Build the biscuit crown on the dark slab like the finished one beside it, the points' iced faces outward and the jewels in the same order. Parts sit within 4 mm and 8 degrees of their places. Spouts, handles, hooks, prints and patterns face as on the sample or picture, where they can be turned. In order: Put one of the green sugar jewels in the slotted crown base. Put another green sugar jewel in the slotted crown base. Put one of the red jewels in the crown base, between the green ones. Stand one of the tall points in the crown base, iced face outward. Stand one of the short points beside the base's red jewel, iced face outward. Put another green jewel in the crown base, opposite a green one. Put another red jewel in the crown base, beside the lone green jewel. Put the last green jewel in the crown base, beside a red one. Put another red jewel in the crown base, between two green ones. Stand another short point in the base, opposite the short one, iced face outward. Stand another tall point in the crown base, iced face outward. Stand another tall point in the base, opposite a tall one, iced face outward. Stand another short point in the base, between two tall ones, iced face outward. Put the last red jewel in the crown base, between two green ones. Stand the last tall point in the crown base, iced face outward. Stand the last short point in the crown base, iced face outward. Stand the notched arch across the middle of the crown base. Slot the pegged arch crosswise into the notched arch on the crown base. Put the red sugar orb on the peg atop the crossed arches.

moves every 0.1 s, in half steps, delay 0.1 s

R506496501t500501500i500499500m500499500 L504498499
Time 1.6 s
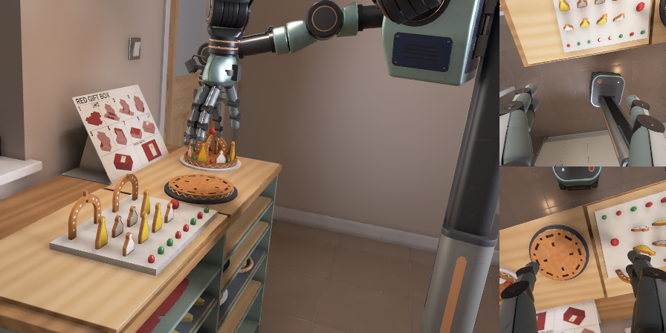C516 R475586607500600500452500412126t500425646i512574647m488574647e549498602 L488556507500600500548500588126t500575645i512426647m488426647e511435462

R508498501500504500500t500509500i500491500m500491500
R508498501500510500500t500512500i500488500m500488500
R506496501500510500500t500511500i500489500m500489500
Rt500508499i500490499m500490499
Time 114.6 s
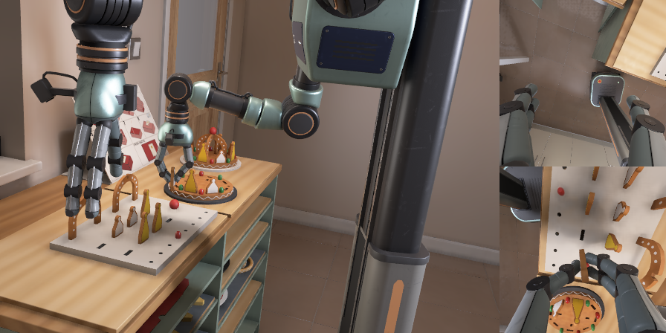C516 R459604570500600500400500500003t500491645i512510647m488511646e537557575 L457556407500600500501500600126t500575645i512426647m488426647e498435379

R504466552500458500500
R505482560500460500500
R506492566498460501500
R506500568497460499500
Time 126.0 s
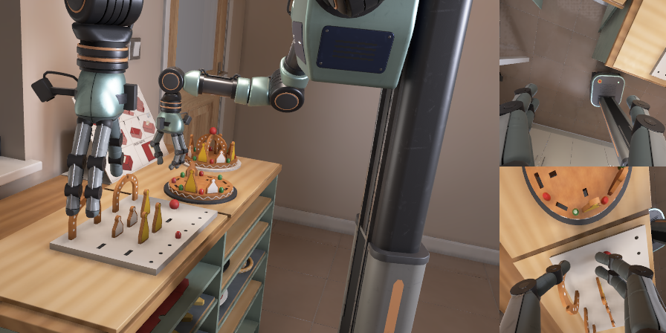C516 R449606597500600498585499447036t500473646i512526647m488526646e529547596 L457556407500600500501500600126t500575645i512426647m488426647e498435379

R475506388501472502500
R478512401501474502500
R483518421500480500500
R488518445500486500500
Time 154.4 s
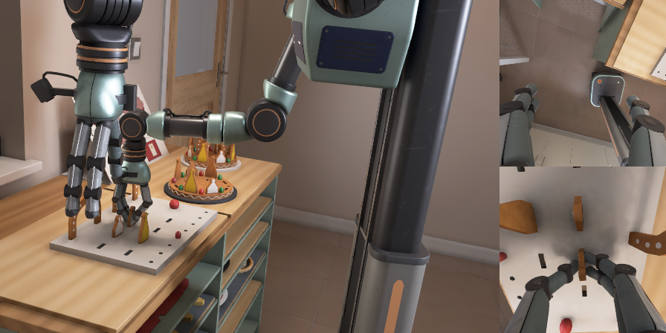C516 R436628550500600500404500529005t500488646i512509648m488511647e515558550 L457556407500600500501500600126t500575645i512426647m488426647e498435378

R503492501t500510495i500492496m500493497
R503480503t500513494i500490495m500491496
R503462503501502502500
R503450507501506502500
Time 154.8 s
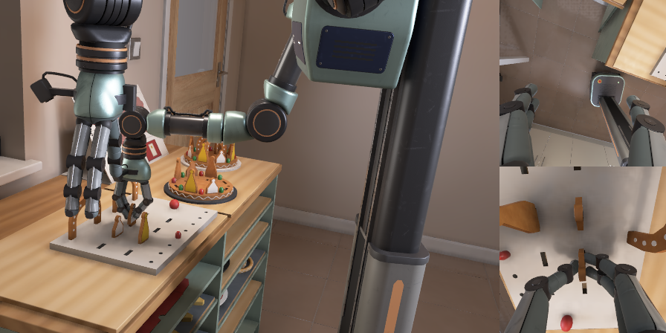C516 R437625550500600500404500529003t500489645i512509647m488510646e516558550 L457556407500600500501500600126t500575645i512426647m488426647e498435378

R506450517500516500500i500491496
R509458529499524498500
R510472539500532500500
R510484543500538500500
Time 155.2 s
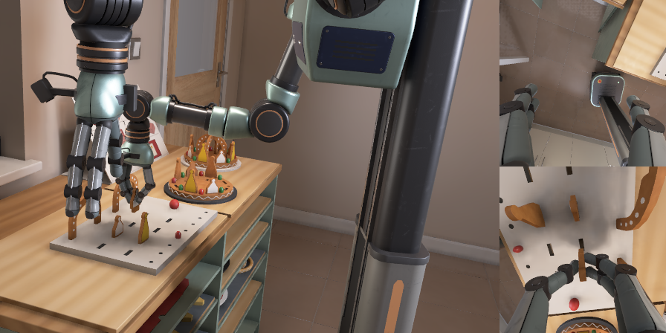C516 R438616554500600500409500541003t500489645i512509647m488510646e517558553 L457556407500600500501500600126t500575645i512426647m488426647e498435378

R513490546500540500500
R511490547500540500500
R512496544500540500500
R511498547499542498500
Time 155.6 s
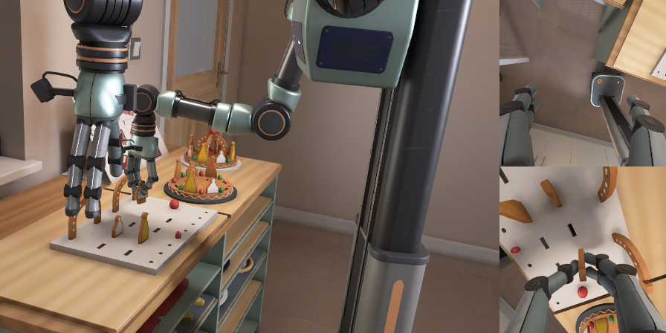C516 R440614563500600500424500564003t500489645i512509647m488510646e519558561 L457556407500600500501500600126t500575645i512426647m488426647e498435378

R513500546499542498500
R511500547502540499500
R512500544502540499500
R513500546502540499500
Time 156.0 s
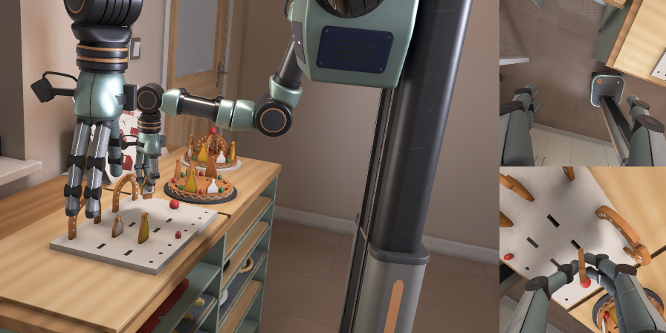C516 R442614573501600501446500584003t500489645i512509647m488510646e521557569 L457556407500600500501500600126t500575645i512426647m488426647e498435378

R513500546500540500500
R513500546500542500500
R512500544500540500500
R513500546502540499500
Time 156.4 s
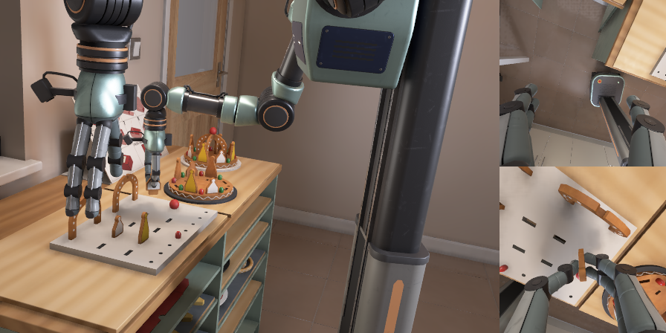C516 R444614582502600500472500596003t500489645i512509647m488510646e522555577 L457556407500600500501500600126t500575645i512426647m488426647e498435378

R511500547503540501500
R511500547503542501500
R512500544500542500500
R513500546500540500500
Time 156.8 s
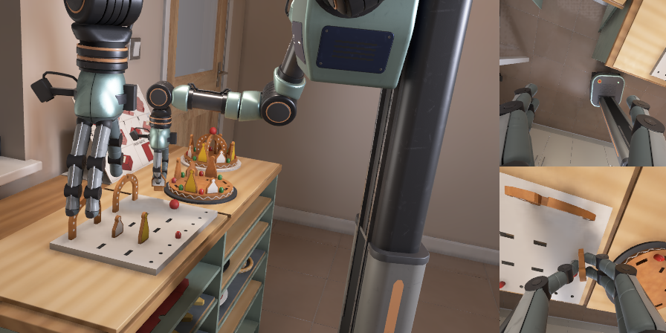C516 R446615591502600501501499600003t500489645i512509647m488510646e524553585 L457556407500600500501500600126t500575645i512426647m488426647e498435378

R513500546502540499500
R513500546503540501500
R512500544503540501500
R512500544500540500500
